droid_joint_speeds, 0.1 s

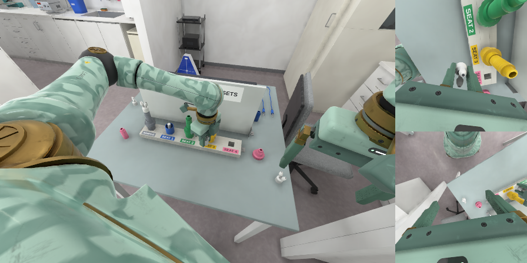R joints 125 23 -97 117 146 -99 114, 344 -48 330, 0 0 -100, -12 99 0, 110. L joints 92 55 -103 115 108 -91 -4, 419 252 120, 1 0 -100, 100 -5 1, 25. Torso joints 361. Base. Head 39 48. Camera 119 49 576, 52 42 -74, 63 -78 0

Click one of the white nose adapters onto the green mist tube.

[0.00, 0.01, 0.00, 0.00, 0.00, 0.00, 0.00, 0.00, 0.32, 0.35, 0.06, -0.20, 0.46, -0.29, 0.19, 0.85, 0.000, 0.000, 0.000, 0.00, 0.00, 0.00]
